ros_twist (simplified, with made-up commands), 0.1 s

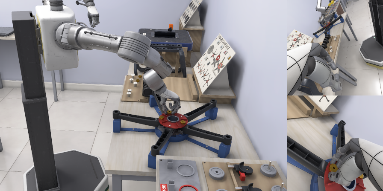R 523 -399 873, 0 1 -100, 99 -15 0, 19, tips 16 33 134, 26 69 136, 7 68 135, -11 44 68. L 365 579 1093, 0 0 -100, -17 99 0, 4, tips 17 -36 122, 19 -66 124, 7 -47 80, -11 -43 71. Base. Camera -117 -1516 1620, 36 81 -46, 92 -38 4

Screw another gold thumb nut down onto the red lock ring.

right_twist: {linear: {x: 0.000, y: 0.000, z: 0.000}, angular: {x: 0.04, y: -0.01, z: -2.11}}
right_gripper: {position: 0.003}
right_thumb: {thumb_x: -0.001, thumb_y: 0.017, thumb_z: 0.002}
right_index: {index_x: -0.001, index_y: -0.010, index_z: -0.010}
right_middle: {middle_x: 0.000, middle_y: 0.000, middle_z: 0.000}
right_ring: {ring_x: 0.000, ring_y: 0.000, ring_z: 0.000}
left_twist: {linear: {x: 0.000, y: 0.000, z: 0.000}, angular: {x: 0.00, y: 0.00, z: 0.00}}
left_gripper: {position: 0.004}
left_thumb: {thumb_x: 0.000, thumb_y: 0.000, thumb_z: 0.000}
left_index: {index_x: 0.000, index_y: 0.000, index_z: 0.000}
left_middle: {middle_x: 0.000, middle_y: 0.000, middle_z: 0.000}
left_ring: {ring_x: 0.000, ring_y: 0.000, ring_z: 0.000}
cmd_vel: {linear: {x: 0.000, y: 0.000}, angular: {z: 0.00}}
